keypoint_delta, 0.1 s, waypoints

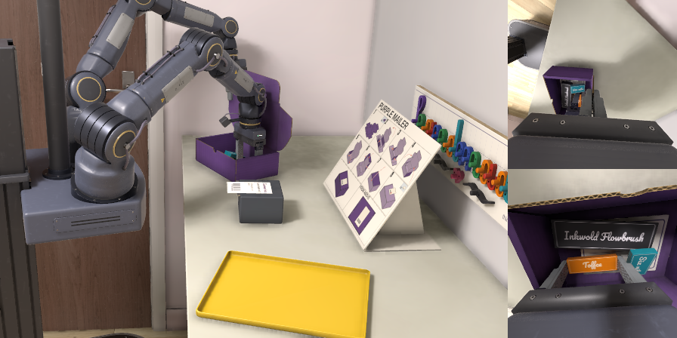R 10 641 1778, 0 100 0, -56 0 83, 90. L -53 480 1976, 13 97 -22, 83 1 55, 2. Base. Camera 1518, 1 35 94, 100 -4 0

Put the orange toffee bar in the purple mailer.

R500500500503500494496500504 L500500499504501504496501499 B500500500
